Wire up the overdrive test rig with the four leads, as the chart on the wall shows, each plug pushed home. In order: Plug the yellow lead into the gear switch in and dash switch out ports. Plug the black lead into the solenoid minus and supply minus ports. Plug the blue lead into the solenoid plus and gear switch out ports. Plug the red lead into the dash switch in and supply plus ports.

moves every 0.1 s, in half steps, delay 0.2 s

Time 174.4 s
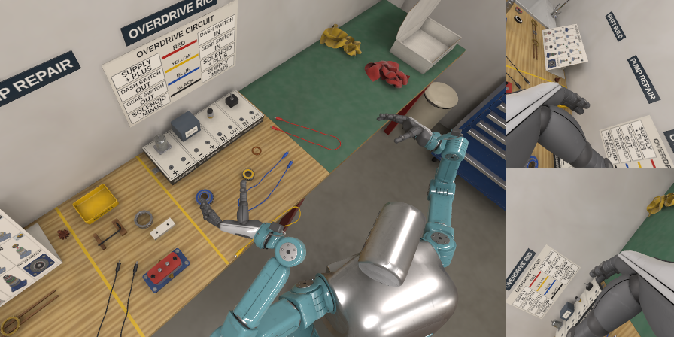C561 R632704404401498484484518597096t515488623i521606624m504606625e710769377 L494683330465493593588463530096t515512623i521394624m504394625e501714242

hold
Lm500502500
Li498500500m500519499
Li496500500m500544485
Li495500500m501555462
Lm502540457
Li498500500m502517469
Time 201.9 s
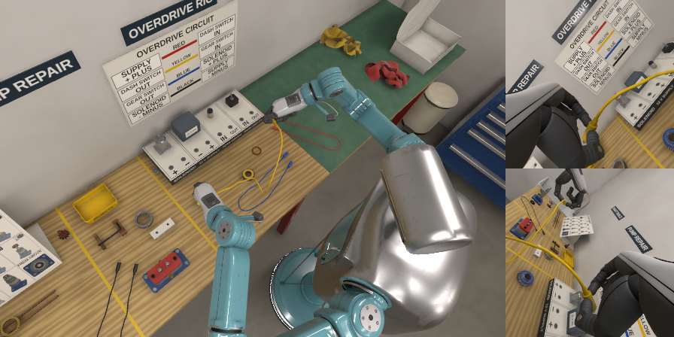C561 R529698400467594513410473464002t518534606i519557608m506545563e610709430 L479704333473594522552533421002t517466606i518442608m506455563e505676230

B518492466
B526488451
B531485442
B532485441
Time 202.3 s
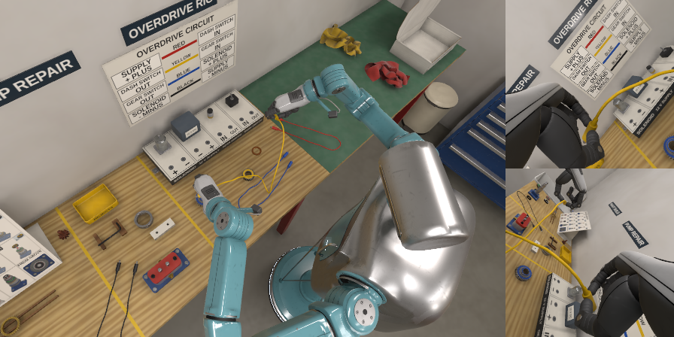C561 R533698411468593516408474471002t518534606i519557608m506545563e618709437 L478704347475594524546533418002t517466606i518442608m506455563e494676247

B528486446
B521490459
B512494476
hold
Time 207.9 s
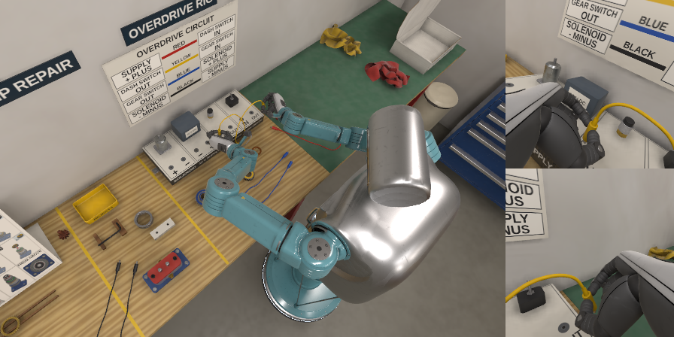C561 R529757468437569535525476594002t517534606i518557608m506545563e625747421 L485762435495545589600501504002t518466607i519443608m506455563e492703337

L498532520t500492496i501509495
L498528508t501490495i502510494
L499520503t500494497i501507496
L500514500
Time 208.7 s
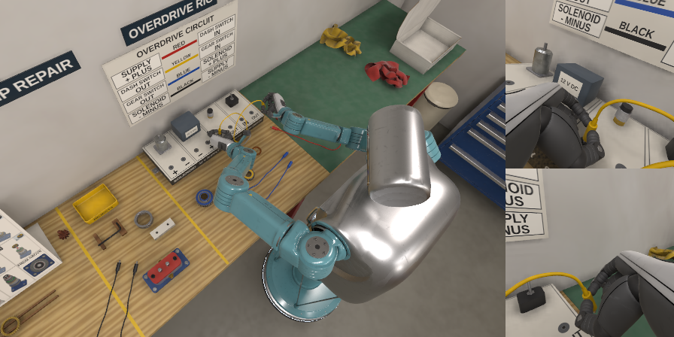C561 R529757468437569535525476594002t517534606i518557608m506545563e625747421 L485771441496546589600503503002t518466607i518443608m506455563e499710343

L500502500t500493497i501508495
Lt501492496i502509494
Lt501490496i502510494
Lt501489495i502511493
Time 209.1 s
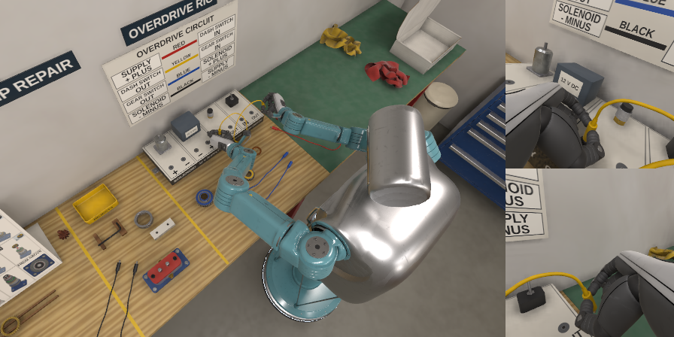C561 R529757468437569535525476594002t517534606i518557608m506545563e625747421 L485771441496546589600503503002t518466607i519443608m506455563e499711343

Lt500493497i501508496
L500504500498500501500t501489494i503511493
L502508499499500506500t501484491i503515490
L500512500500500507500t501488494i500512492m500499500
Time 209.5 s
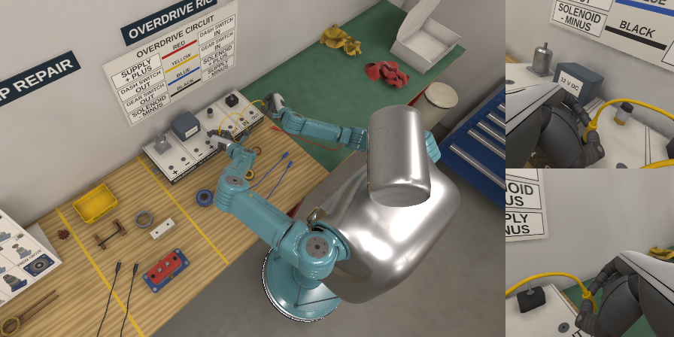C561 R529757468437569535525476594002t517534606i518557608m506545563e625747421 L485771441496546589600503503002t518466607i519443608m506455563e499711343

L497514499500498507500i498511493
L498518497499500506500t501486493i500513491
L501520497499500506500t501484491i501515490
L503522498499500506500t500482489i503517488
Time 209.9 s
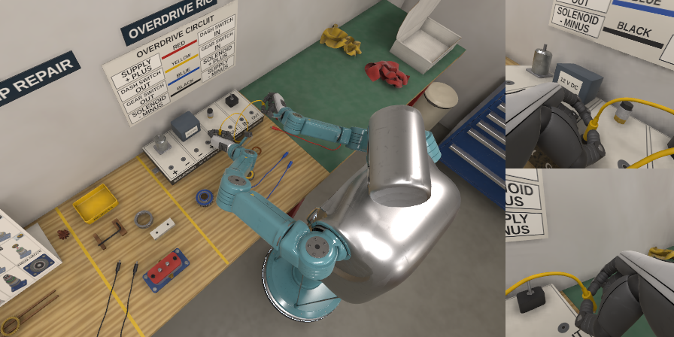C561 R529757468436569535525476594002t517534606i518557608m506545563e625747421 L485773441493546589600508503002t519465606i519443608m506455563e501712344

L503524498500500507500t501480488i504519487
L502524496t500479488i504520486
L502524496498500501500t500479486i504519487
Li504519487
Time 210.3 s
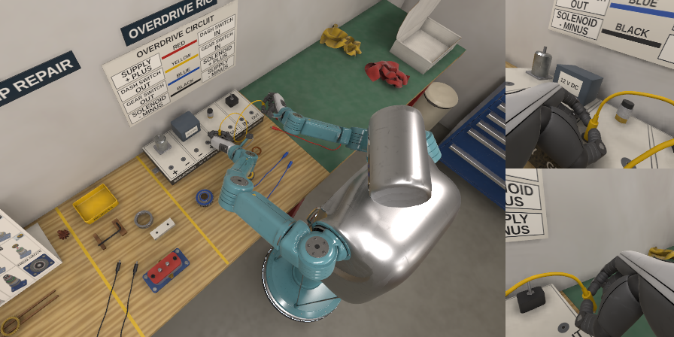C561 R529757468436569535525476594002t517534606i518557608m506545563e625747421 L484774442491545589599513504001t521465606i519443607m506454563e503714345

hold
hold
L502514496499500498500t499481488i504518488
L502510499t498482489i503517489
L500504500502500499500t498484490i503516490
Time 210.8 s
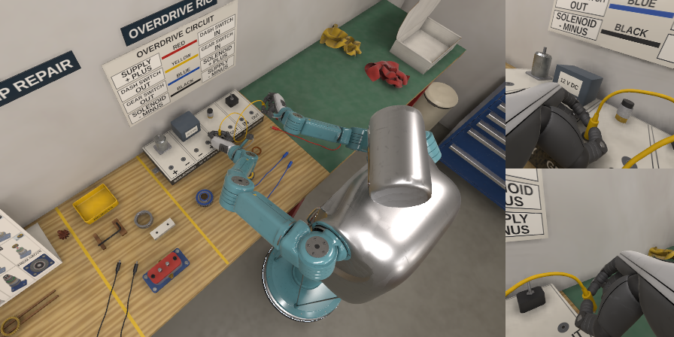C561 R529757468436569535525476594002t517534606i518557608m506545563e625747421 L484774442490545589599514504001t522464606i519443608m506454563e503715345

L500500500t498488493i502512493
L500498500t499496498i500504498
Lt500501500i499500500
L498498501i500499500
Lt501502500i500498500
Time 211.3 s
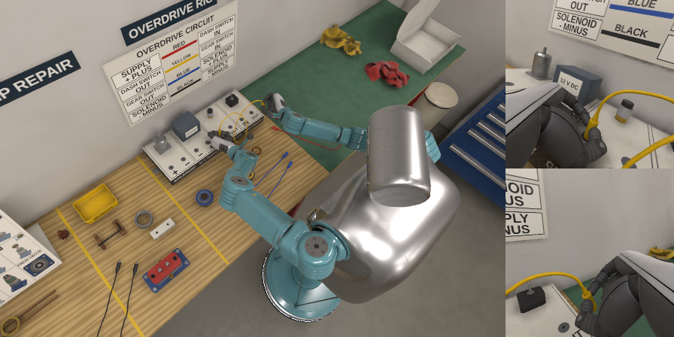C561 R529757468437569535525476594002t517534606i518557608m506545563e625747421 L485774441491545589599513504001t522465606i518442608m506454563e503714345

Lt501503501i500498500
Lt499506500i499494500m500501502
Lt497508501i499494500m500501505
Lt496504500m500500506
Lt497501500m500500506
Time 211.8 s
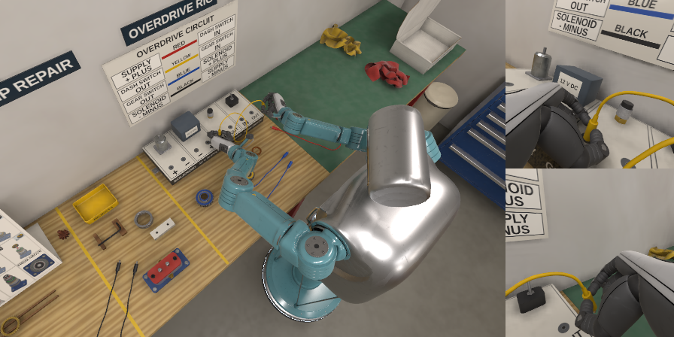C561 R529757468437569535525476594002t517534606i518557608m506545563e625747421 L484774442491545589599513504009t522470606i518437608m506455564e503714345

Lm500500505
Lt499499500m500501505
hold
hold
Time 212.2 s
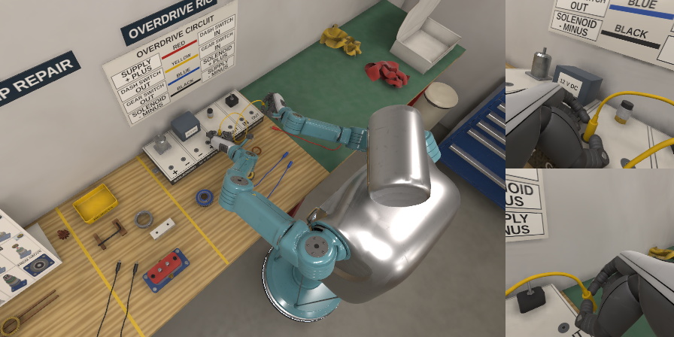C561 R529757468437569535525476594002t517534606i518557608m506545563e625747421 L484774442491545589599513504013t518473607i517434608m506455571e503714345

Lm500500501
R502500499498500501500 L501498494
R502500499499500503500 L500494488
R503500498499502506500 L496488474
R504500495500502507500 L494482459500502500500i500499500
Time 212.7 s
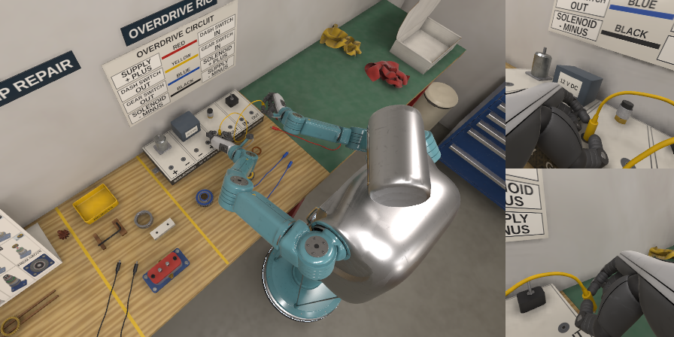C561 R529757468436569534525477594002t517534606i518557608m506545563e625747421 L485773441491545589599513504012t518472607i517434608m506456574e502714344

R505500492499502510500 L482470436499514498500
R504500491497502511500 L471462419501526497500
R504502488497502511500 L468458417503534498500
R504502488497502511500 L470460424503540498500
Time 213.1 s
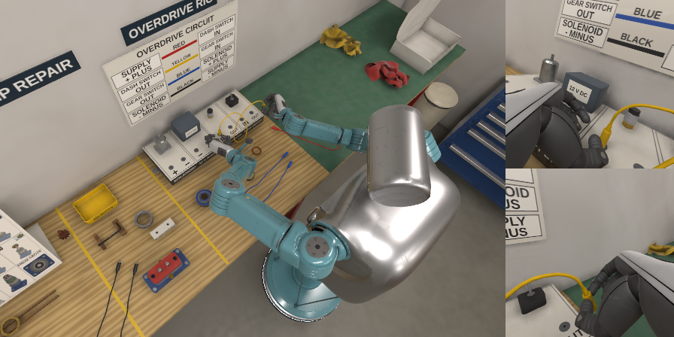C561 R530757467433566535528479594002t517534606i518557608m506545563e626748420 L483770433494545589599513500012t518472607i517433608m506456574e494709337

R506502491499504510500 L477462436503542501500
R505500492498504508500 L481464446504540502500
R505500492497502507500 L486466457507540503500
R506498494499502506500e508502502 L490468464507540507500
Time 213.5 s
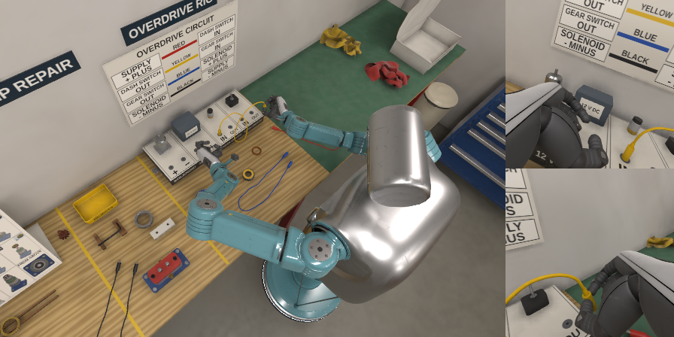C561 R531757465429561535531482593002t517534606i518557608m506545563e628750418 L478761417518543588596513475012t518472607i517433608m506456574e481699316

R507498493499502506500 L493468469506538510500e492512430
R506498494499502506500 L495468473507538515500e496510444
R506498494499502506500 L496468474505534520500
R507498496499502506500 L504468479505532523500e497486476
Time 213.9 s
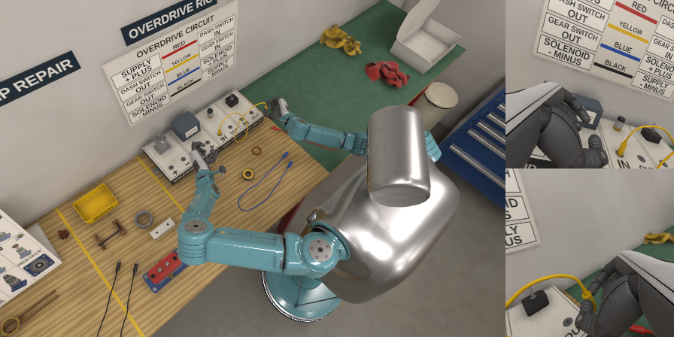C561 R532757463427558535533485593002t517534606i518557608m506545563e629751417 L477754409540541582584518450012t518472607i517433608m506456574e478697301

R508498498499504506500 L509466485502530527500e497482480
R508498498499504506500 L512466488500528531500e498472489
R505496497499502506500 L515466491498522534500e499458494
R505496497499502506500 L516468492496518535500
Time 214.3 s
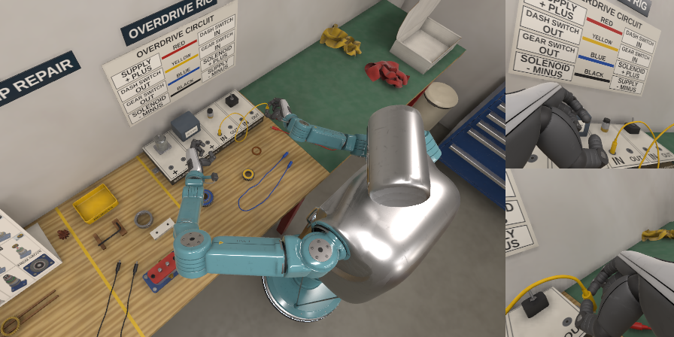C561 R534756462425555536536488593002t517534606i518557608m506545563e631752416 L477746404551547572564534431012t518472607i517433608m506456574e477694294

R504498500 L517468494493516535500
R503498501498502504500 L520468497491514536500
R503500501498504504500 L521470499490512537500
R501500502499504506500 L522470501488510538500
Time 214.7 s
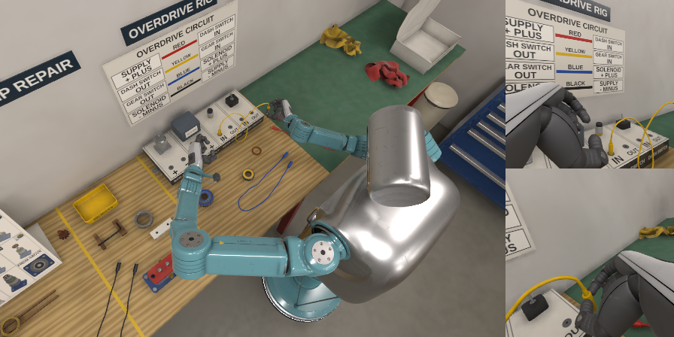C561 R534756462424553537537490592002t517534606i518557608m506545563e631753416 L480741402547560564547545424012t518472607i517433608m506456574e477687293

L522468501487506536500
R499502503500502504500 L524468501484506535500
R496504505499504506500 L527470502484506535500
R494506506499504506500 L529468506484506535500
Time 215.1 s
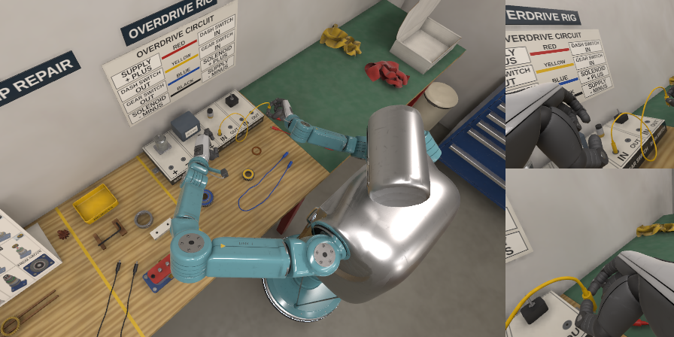C561 R535755462423551538540492591002t517534606i518557608m506545563e631754415 L484734402530578554527548416012t518472607i517433608m506456574e478681289

R489508509499504506500 L527468502481504535500
R486512511499504506500 L528464504480502533500
R481516514498502504500 L526466500481502530500
R477518516498502504500 L521468496482502528500
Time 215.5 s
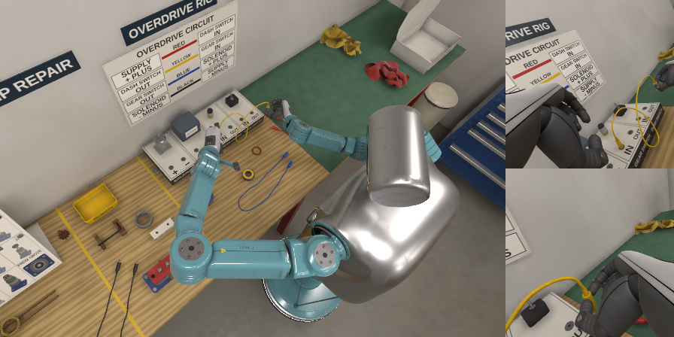C561 R533757464422548540543494590002t517534606i518557608m506545563e629754413 L489728402510590543512542410012t518472607i517433608m506456574e478678290

R478516514 L515476493485502521500
R485514509 L509486495491502512500
L502494496496500505500
L501498497498500501500
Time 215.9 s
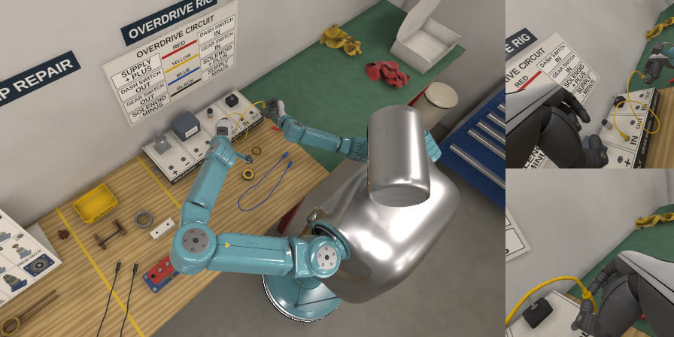C561 R529760467421547540544496590002t517534606i518557608m506545563e625753413 L492722401494594532504533406012t518472607i517433608m506456574e479671292

R500500500
R500500500
hold
R495500503
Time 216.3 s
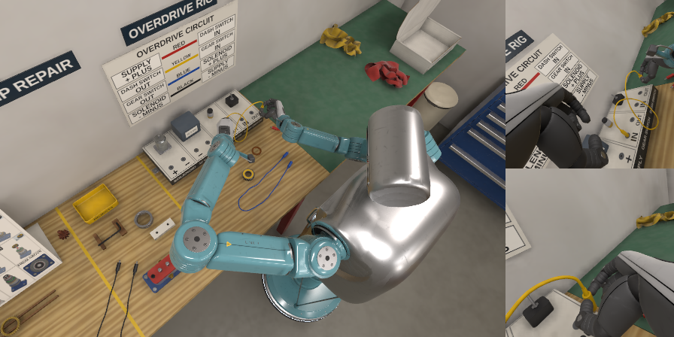C561 R528761467421547540544496590002t517534606i518557608m506545563e625753413 L492722400493595531504532405012t518472607i517433608m506456574e480670292

R489500505
R478504511
R466510516498502501500e465484505
R460518520497502502500
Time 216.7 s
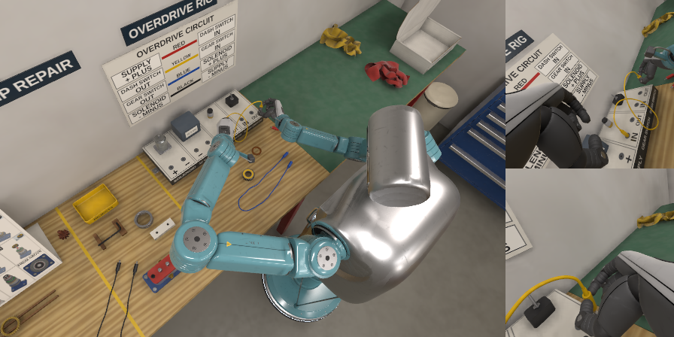C561 R526761468421547540544496590002t517534606i518557608m506545563e624753413 L492722400493595531504532405012t518472607i517433608m506456574e480670292

R462528519495504503500t501506498i502493495
R472534512t501507497i502491494
R487530506t501509496i502490494
R497524502t501508497i501491495
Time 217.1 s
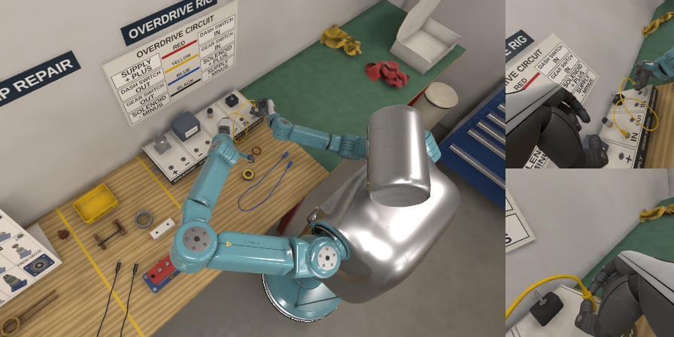C561 R518766472422547541546499589002t518534606i519557607m506545563e614749412 L492722400493595531504532405012t518472607i517433608m506456574e480670292

R500518500t501505498i501494496
R500512500
R500510500
Rt500506497i501493496
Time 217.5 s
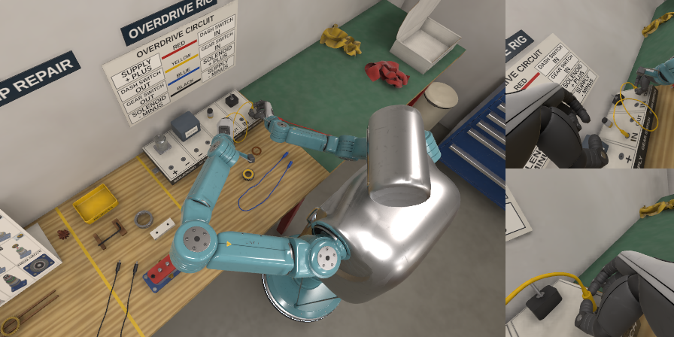C561 R518770472421547541546499589002t518534607i519557607m506545563e613750412 L492722400493595531504532405012t518472607i517433608m506456574e480670292

Rt500508497i501492496
Rt500509496i502491495
Rt500510495i502489493
Rt500512495i502488493
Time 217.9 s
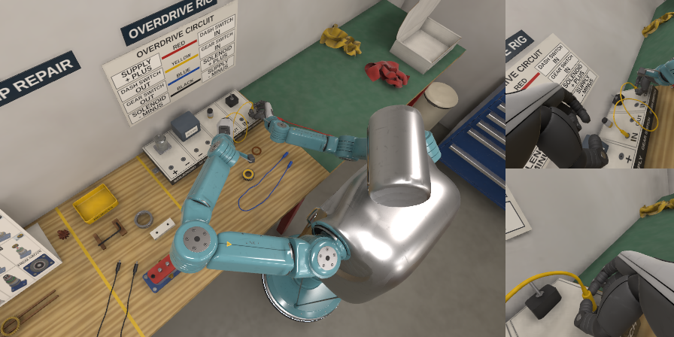C561 R518771472421546541546499589002t518534606i519557607m506545563e613750412 L492722400493595531504532405012t518472607i517433608m506456574e480670292

Rt501515492i503485490
R502510499502500499500t502519489i503482487
R503514501503500498500t502520488
R504520500505500497500t502521488i503481486
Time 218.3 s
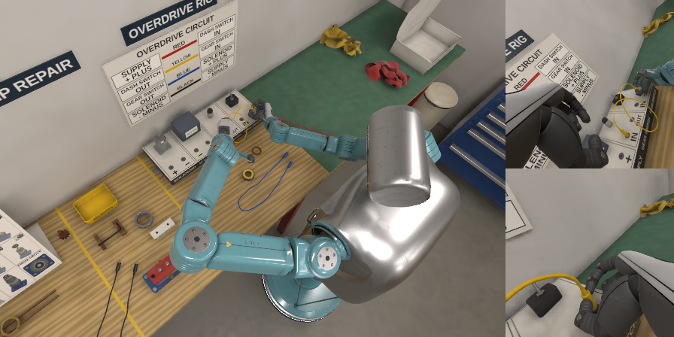C561 R517771472421546541546499589002t518534606i522556607m506545563e613750411 L492722400493595531504532405012t518472607i517433608m506456574e480670292

R502522496505500497500
R501524494504500495500
R501528494504500495500
R502530496502500496500
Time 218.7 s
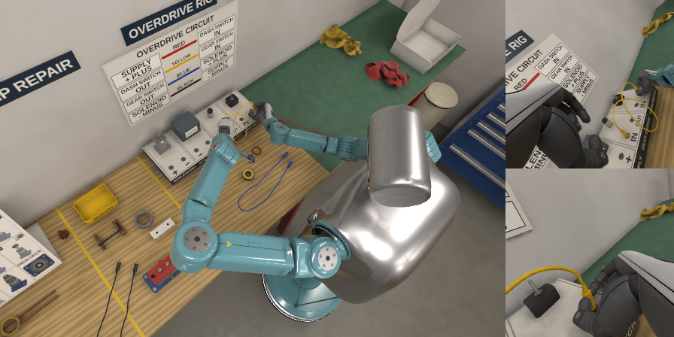C561 R518772473422546543546495589001t521535606i518557608m506545563e613750411 L493721400493595531504532405012t518472607i517433608m506456574e480670292

R502528496502500496500
Rt499521487i505480487
R502528496
hold
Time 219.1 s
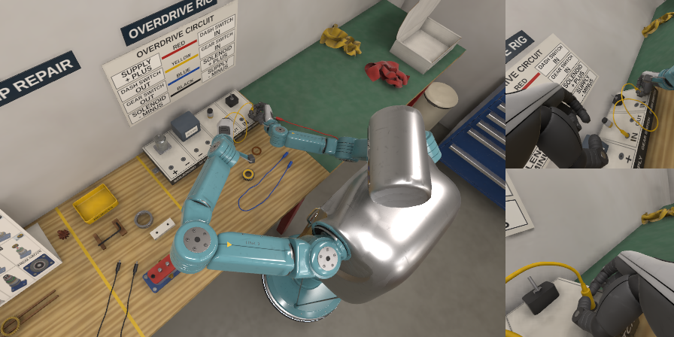C561 R518773472423545544545491589001t522535606i518557608m506545563e613750411 L493721400493595531504532405012t518472607i517433608m506456574e480670292

hold
R502528496501502497500
R502530496
R502532496500500496500
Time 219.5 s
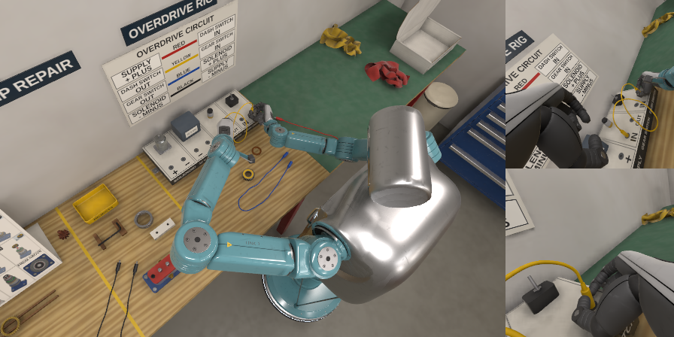C561 R518774472423545545546490588000t523536606i518557608m506545563e612750410 L493722400493595531504532405012t518472607i517433608m506456574e480670292

R503532498500500496500
R503532498500500496500
L498502504
hold
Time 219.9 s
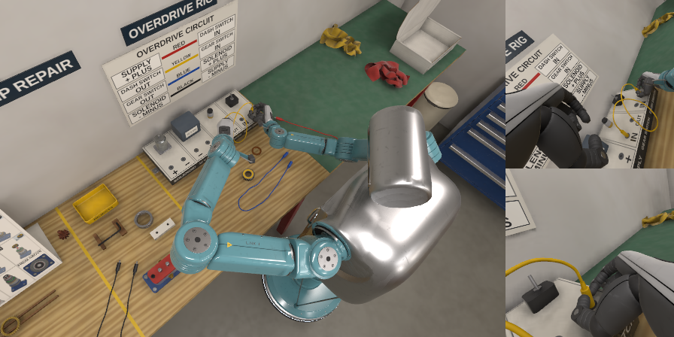C561 R518774472423545546545487588000t524536606i518557608m506545563e612750410 L493721400493595531504532405012t518472607i517433608m506456574e480670292

hold
R505532497498502497500
R505536497500502496500
R505538497500500496500
R505538497500500496500
